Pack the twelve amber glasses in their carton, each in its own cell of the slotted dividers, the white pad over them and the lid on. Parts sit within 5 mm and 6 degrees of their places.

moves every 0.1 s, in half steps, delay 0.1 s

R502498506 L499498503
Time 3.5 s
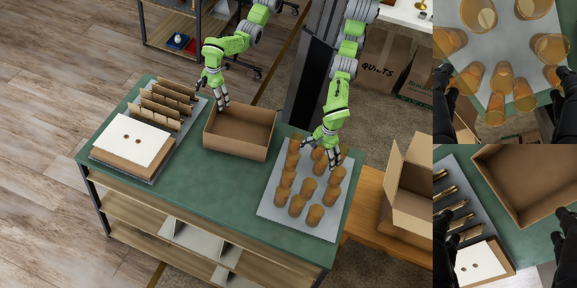C552 R505811557500600500567500426126t518426647i518574647m482574647r482426647e544776618 L612825496500600500433500575126t518574647i518426647m482426647r482574647e636777568

B502500505
B506500517
B512501533
R500498500 L500500500 B518502548
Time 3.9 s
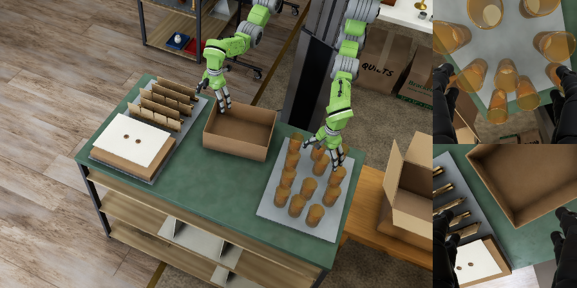C552 R509811550500600500571500429126t518426647i518574647m482574647r482426647e544776612 L618825494500600500430500571126t518574647i518426647m482426647r482574647e639777566

B522503559
B524503566
B525503568
B523503565
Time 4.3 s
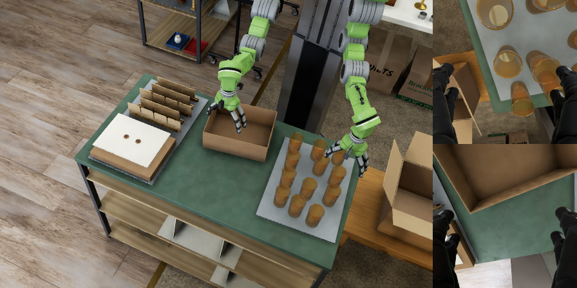C552 R525811519500600500583500444126t518426647i518574647m482574647r482426647e548776588 L643826486500600501417500556126t518574647i518426647m482426647r482574647e649777562

B521502558
B517502548
B512501534
B506501518
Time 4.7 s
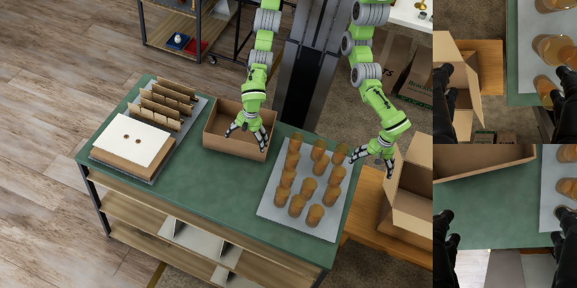C552 R540811500500600500590500456126t518426647i518574647m482574647r482426647e553776573 L662825484500600500410500544126t518574647i518426647m482426647r482574647e657777560

hold
hold
hold
hold
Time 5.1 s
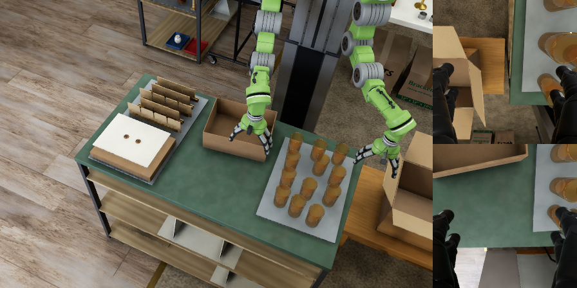C552 R543811498500600500591500458126t518426647i518574647m482574647r482426647e554776570 L665825484500600500409500542126t518574647i518426647m482426647r482574647e659777560

hold
hold
hold
hold
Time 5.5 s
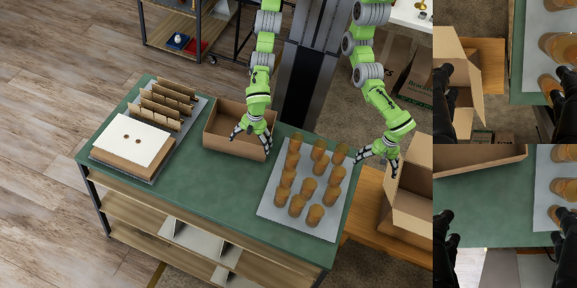C552 R543811498500600500591500458126t518426647i518574647m482574647r482426647e554776570 L665825484500600500409500542126t518574647i518426647m482426647r482574647e659777560

hold
R486500514500494500500t500503500i500497500m500497500r500503500
R472502523500488500500t500509500i500491500m500491500r500509500
R459502532500484500500t500512500i500488500m500488500r500512500
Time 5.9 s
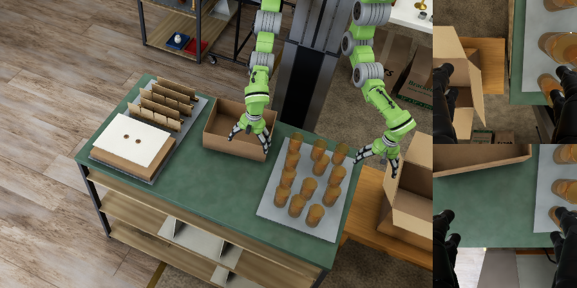C552 R540812500500600500593500462124t518430647i518570647m482570647r482430647e553777571 L665825484500600500409500542126t518574647i518426647m482426647r482574647e659777560

R440506547500474500500t500510500i500489500m500489500r500511500
R422512560500466500500t500507500i500489500m500489500r500511500
R415514564500464500500t500506500i500489500m500489500r500511500
R414514562500464500500t500505500i500489500m500489500r500511500
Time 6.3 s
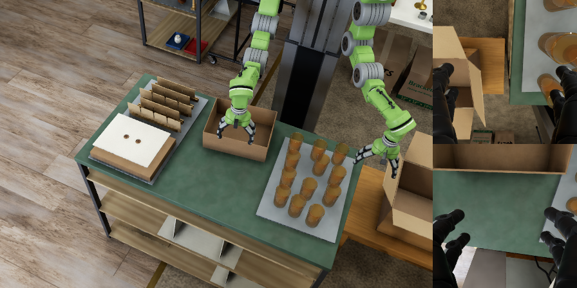C552 R527814510500600500598500481100t518441647i518557647m482557647r482443647e548779578 L665825484500600500409500542126t518574647i518426647m482426647r482574647e659777560

R416514561500464500500t500506500i500489500m500489500r500511500
R416516561500464500500t500507500i500489500m500489500r500511500
R416518559501464502500t500508500i500489500m500489500r500511500
R415520560501462502500t500509500i500489500m500489500r500511500
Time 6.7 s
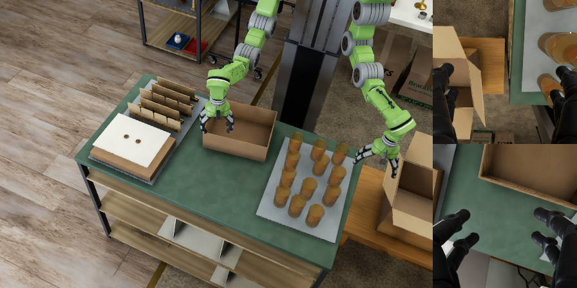C552 R506818524500600500599500512076t518450647i518542647m482542647r482458647e539783589 L665825484500600500409500542126t518574647i518426647m482426647r482574647e659777560

R416520561500462500500t500509500i500488500m500488500r500512500
R417520563500464500500t500509500i500488500m500488500r500512500
R418522560501464502500t500509500i500487500m500487500r500513500
R419522559501464502500t500512500i500487500m500487500r500513500
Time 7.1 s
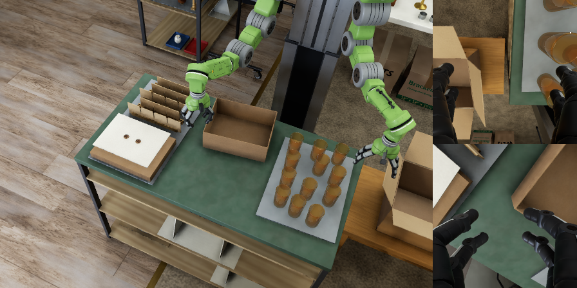C552 R489823536501600500593499537055t518460647i518530647m482530647r482470647e533784594 L664825484500600500409500542126t518574647i518426647m482426647r482574647e659777560

R419524559500464500500t500512500i500487500m500487500r500513500
R418526560500464500500t500513499i500494499m500494499r500506499
R418526560499464503500t500513499i500495499m500495499r500505499
R419526559499464503500t500505499i500496499m500496499r500504499
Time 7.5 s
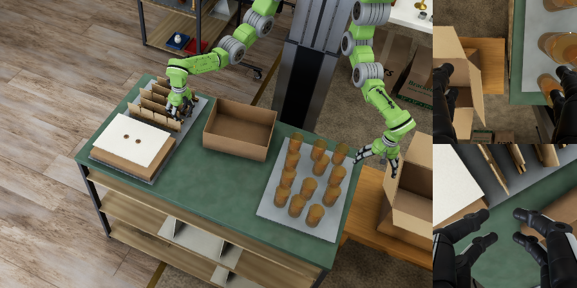C552 R471828548501600500579499561027t518475647i518518647m482518647r482482647e525784600 L664825484500600500409500542126t518574647i518426647m482426647r482574647e659777560

R421526558498464501500t500508497i500483494m500483494r500517494
R421528558498464501500t500502500i500499500m500499500r500501500
R421530558499464503500t500503501
R426528555499466503500
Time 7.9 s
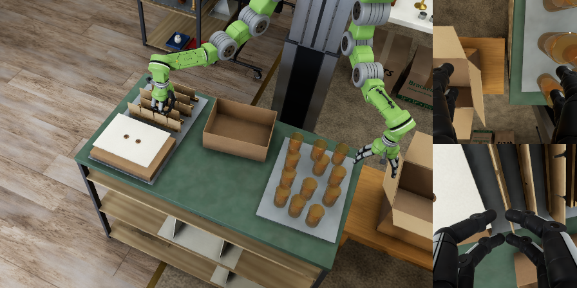C552 R450836562501600500556499583014t518482646i518512645m482512645r482488645e514781606 L664825484500600500409500542126t518574647i518426647m482426647r482574647e659777560

R441522545499472503500t500502499i500497499m500497499r500503499
R460514530499480503500t500513494i500480491m500480491r500520491
R483504514t500500501i500501500m500501500r500499500
Rt500498502i500507503m500507503r500493503e494462499
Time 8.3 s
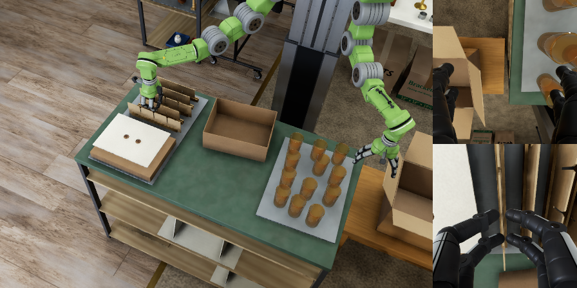C552 R441840569501600500543500590000t518490643i518504642m482506643r482494643e508778608 L664825484500600500409500542126t518574647i518426647m482426647r482574647e659777560

Re498464497
R503498501
R500504500500500500500
R499518496
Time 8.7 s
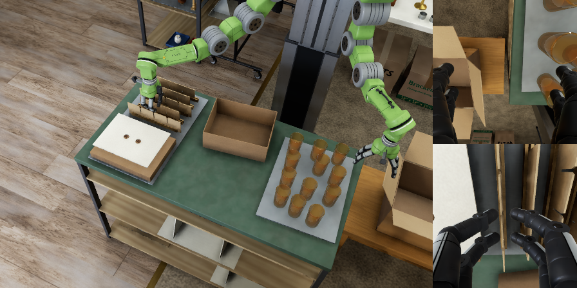C552 R441840569500600500543500590015t518484646i518515647m482515647r482485647e508778608 L664825484500600500409500542126t518574647i518426647m482426647r482574647e659777560

R502528492
R501532494
R501528497
R503526501
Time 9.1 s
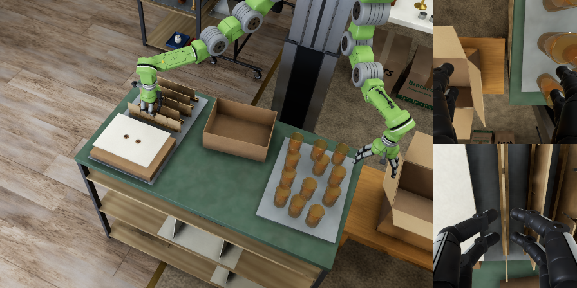C552 R440847567501600500543499590015t518484646i518515647m482515647r482485647e507778606 L664825484500600500409500542126t518574647i518426647m482426647r482574647e659777560

R504522502
R504512502
hold
hold
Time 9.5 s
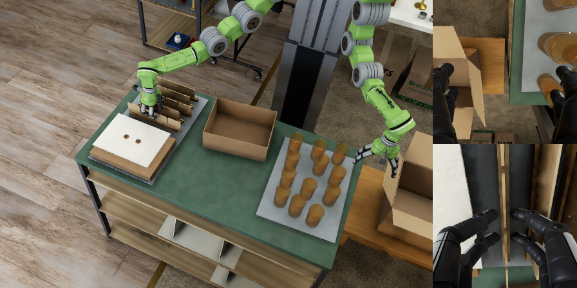C552 R441850567500600500543500590015t518484646i518515647m482515647r482485647e507779606 L664825484500600500409500542126t518574647i518426647m482426647r482574647e659777560

R501498502
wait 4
R505496504
hold
hold
hold
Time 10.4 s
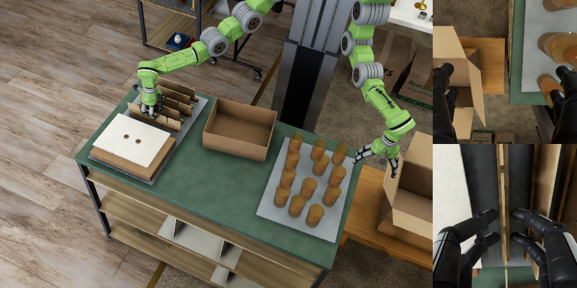C552 R441850568500600500543500590015t518484646i518515647m482515647r482485647e507779607 L664825484500600500409500542126t518574647i518426647m482426647r482574647e659777560

Rt500504500i500496500m500496500r500504500
Rt500505500i500495500m500495500r500505500
Rt500505500i500494500m500494500r500506500
Rt500505500i500494500m500494500r500506500
Rt500505500i500494500m500494500r500506500
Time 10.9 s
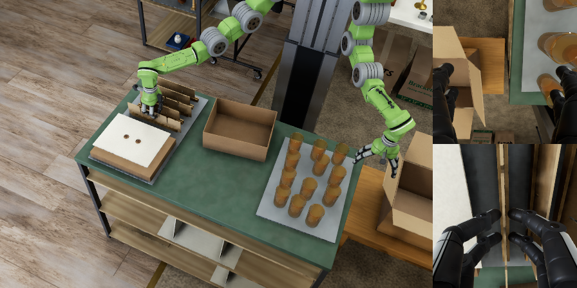C552 R441850568500600500543500590006t518489646i518511647m482511647r482489647e507779607 L664825484500600500409500542126t518574647i518426647m482426647r482574647e659777560

Rt500505500i500494500m500494500r500506500
Rt500501499i500497498m500497498r500503498
Rt500504498i500492496m500492496r500508496
hold
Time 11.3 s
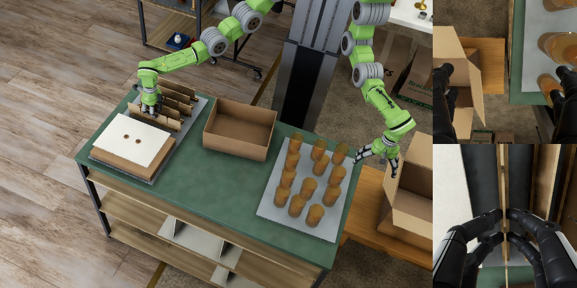C552 R441850568500600500543500590000t518492647i518507647m482508647r482492647e507779607 L664825484500600500409500542126t518574647i518426647m482426647r482574647e659777560

Ri500493497
Rt500504498
R502490503
R502472503
R503452501
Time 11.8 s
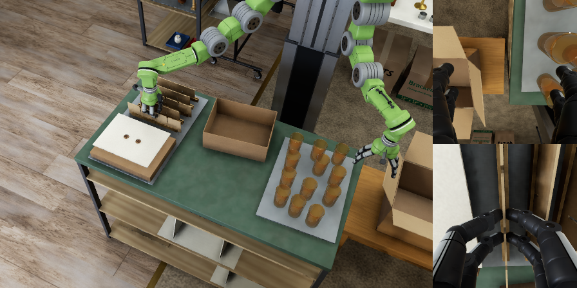C552 R441849568500600500543500590000t518492646i518507647m482507647r482492647e507779607 L664825484500600500409500542126t518574647i518426647m482426647r482574647e659777560

R503426501
R504406502
R508396502
R526400499
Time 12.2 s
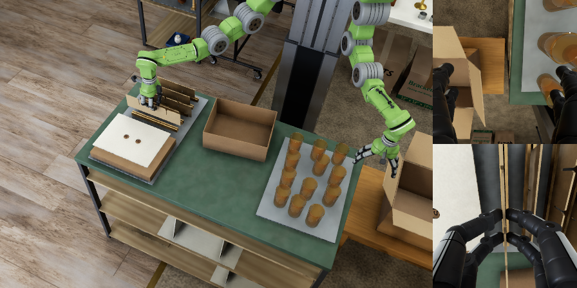C552 R441832568500600500543501590000t518492646i518507647m482507647r482492647e508776607 L664825484500600500409500542126t518574647i518426647m482426647r482574647e659777560

R558424497502502499500
R588452494
R605478492502502499500
R611494490
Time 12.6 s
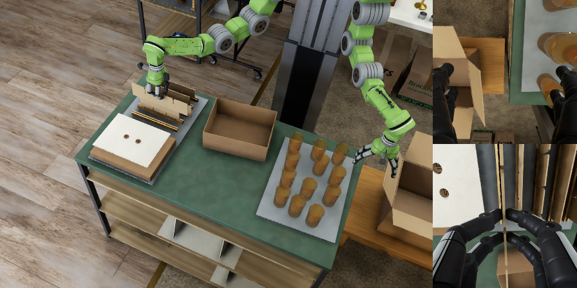C552 R455818567498600499544501590000t518492646i518507647m482507647r482492647e519778609 L664825484500600500409500542126t518574647i518426647m482426647r482574647e659777560

R613500492502504496500
R611502493
R610504491502502496500
R611504490501502497500
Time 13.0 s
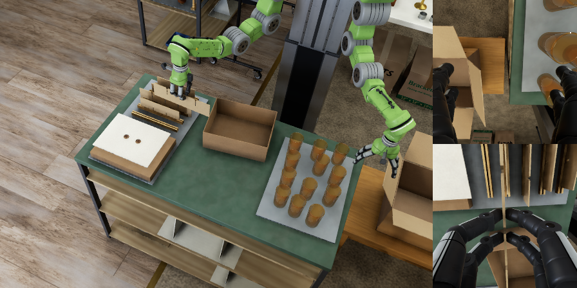C552 R479818564499600500546501589000t518492646i518507647m482507647r482492647e536783613 L664825484500600500409500542126t518574647i518426647m482426647r482574647e659777560

R611506493501504497500
R611508493
R611512493
R610514491502502499500
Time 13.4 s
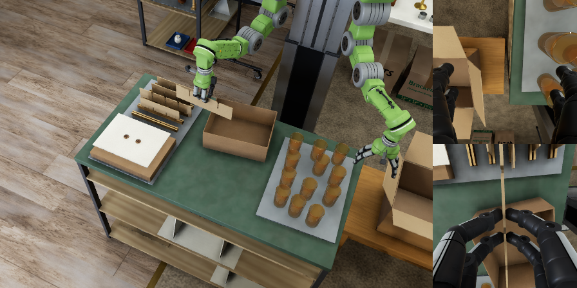C552 R500819563499600499548501588000t518492646i518507647m482507647r482492647e547785618 L664825484500600500409500542126t518574647i518426647m482426647r482574647e658777560

R610514491502504499500
R608514492501504497500
R605514495
R593514495501502497500
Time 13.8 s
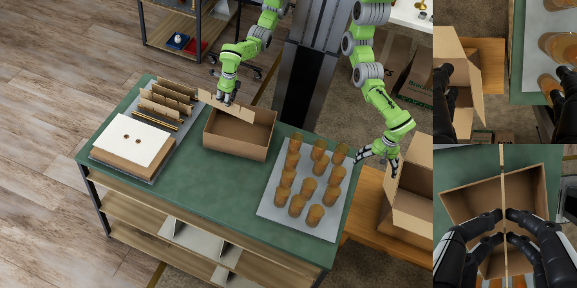C552 R524821560498600500550501587000t518492646i518507647m482507647r482492647e557787624 L665825484500600500409500542126t518574647i518426647m482426647r482574647e658777559

R572510495
R547508498
R523504502
R507502503
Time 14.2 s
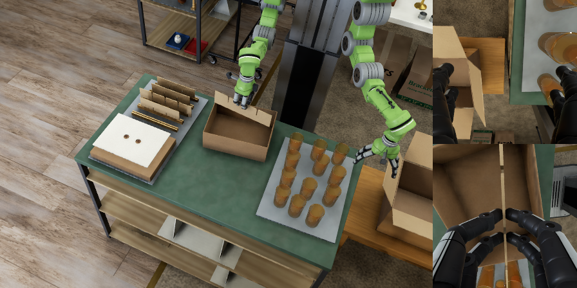C552 R540824559499600500550500586000t518492646i518507647m482507647r482492647e562789628 L665825484500600500409500542126t518574647i518426647m482426647r482574647e658777559

hold
hold
hold
hold
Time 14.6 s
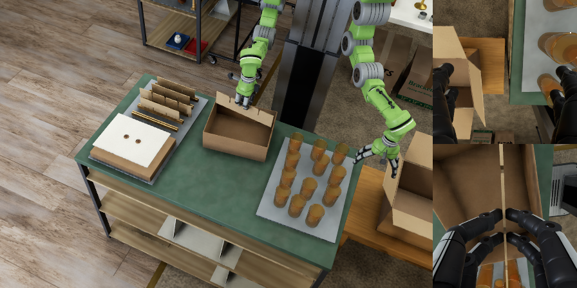C552 R541824559499600500550500586000t518492646i518507647m482507647r482492647e562789628 L665825484500600500409500542126t518574647i518426647m482426647r482574647e658777559

hold
R498500501
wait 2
R498502504500502500500
R499506506499502498500
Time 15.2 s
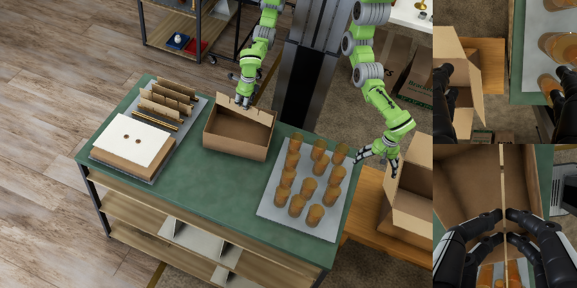C552 R540824559499600500551500586000t518492646i518507647m482507647r482492647e562789628 L665825484500600500409500542126t518574647i518426647m482426647r482574647e658777559

R501512504499502498500e498504501
R499518503500500500500e502504503
R499520503500486500500e499504503
R499520503500474500500e501502504
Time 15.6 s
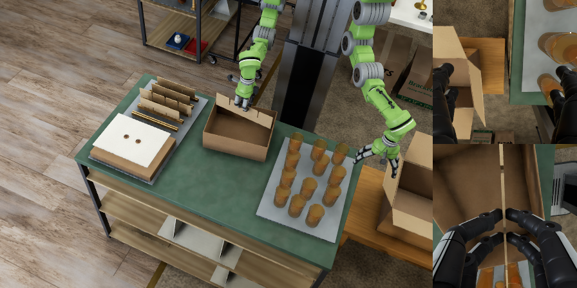C552 R540828559500600500548500588000t518492646i518507647m482507647r482492647e562791629 L665825484500600500409500542126t518574647i518426647m482426647r482574647e658777559

R499518503500470500500e503494508 Le499500498
R501518502498470501500e503494508 Le499502498
R501526502498480501500
R499538503
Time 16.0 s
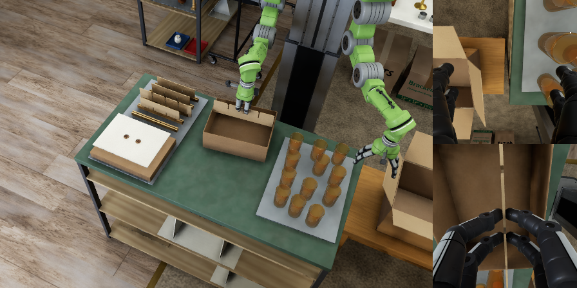C552 R540832559500600500530500595000t518492646i518507647m482507647r482492647e562790630 L665825484500600500409500542126t518574647i518426647m482426647r482574647e659777559

R499544503
R499550503
R499550503
R499548503
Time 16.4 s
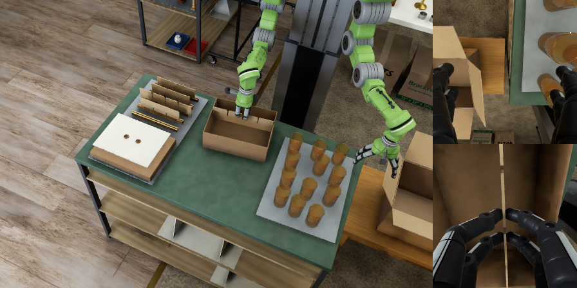C552 R540844559500600501529499596000t518492646i518507647m482507647r482492647e563796631 L664825484500600500409500542126t518574647i518426647m482426647r482574647e659777559

R499538503
R499526503
R499518503
R499512503
